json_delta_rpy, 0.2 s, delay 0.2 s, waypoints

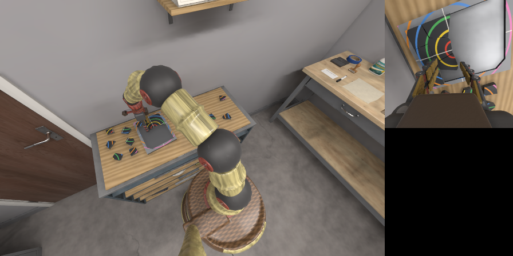R 630 218 54, 0 0 -100, -99 17 0, 63. Base. Camera 40 165 870, 46 -23 -86, -44 -90 0

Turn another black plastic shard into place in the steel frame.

{"arm": {"position": {"x": -11.2, "y": -45.5, "z": 19.6}, "rotation": {"roll": 0.1, "pitch": -0.1, "yaw": 0.0}, "grip": 0.50}, "base": {"forward": 0.0, "left": -0.1, "turn_left": 0.0}}
